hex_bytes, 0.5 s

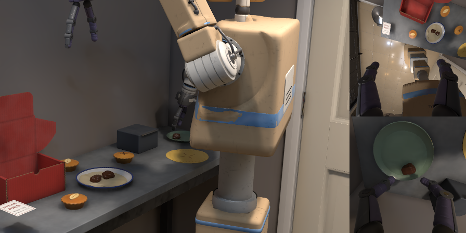R 31 622 2204, -26 96 8, -30 -1 -95, 57, tips 0 -37 146, 0 37 147. L -233 188 1449, -1 100 0, 30 0 95, 126, tips 0 75 146, 0 -74 147. Base. Camera 681, 1 26 97, 100 -3 0

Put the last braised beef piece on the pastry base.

86F80D9768008008008A3800800800800800800800800800800800800000800800800800800800800800800
